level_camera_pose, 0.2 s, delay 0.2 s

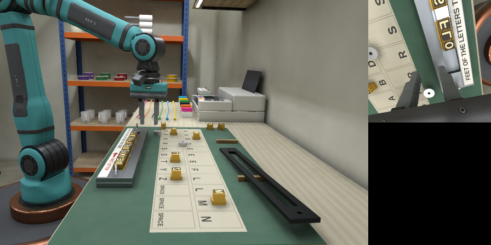R -107 187 838, 0 100 -1, -100 0 1, 32. Camera 263, 1 22 98, 100 -3 0
R473547460500600499400500501032

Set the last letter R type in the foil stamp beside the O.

R500547481500600499402500519032
